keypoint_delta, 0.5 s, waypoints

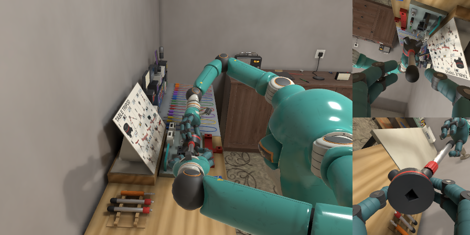R 64 492 742, -8 39 -92, -52 -80 -30, 56, tips 0 -38 145, 12 35 146, -12 35 146. L 50 422 551, 8 37 92, -98 21 0, 42, tips 0 30 145, 12 -29 146, -12 -29 146. Base. Camera 747, 1 47 88, 100 -1 0

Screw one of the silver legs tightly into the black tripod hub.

R500500500492487496508511505t500538486i500469490m500468490 L498504500503493502494495502t500496500i500504500m500504500 B500500500
